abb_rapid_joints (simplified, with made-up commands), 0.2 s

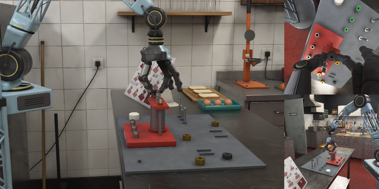R joints 40 21 -7 110 3 49 -39, 471 -429 194, 0 0 -100, 99 -17 0, 25, tips 0 -25 175, 30 94 176, 0 23 177, -30 96 176. Torso joints 528. Base. Camera -505 -1506 465, 63 75 -20, 77 -64 0
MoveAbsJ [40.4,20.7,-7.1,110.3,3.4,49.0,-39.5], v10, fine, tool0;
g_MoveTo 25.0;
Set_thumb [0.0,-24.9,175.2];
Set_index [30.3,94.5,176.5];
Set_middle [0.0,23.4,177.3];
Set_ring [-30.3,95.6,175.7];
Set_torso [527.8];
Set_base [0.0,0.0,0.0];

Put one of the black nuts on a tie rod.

MoveAbsJ [40.4,21.2,-7.1,110.6,3.5,48.1,-39.6], v40, fine, tool0;
g_MoveTo 10.4;
Set_thumb [0.0,-6.5,168.0];
Set_index [30.3,94.4,176.6];
Set_middle [0.0,-4.5,165.2];
Set_ring [-30.3,95.3,175.9];
Set_base [-0.1,0.0,0.0];
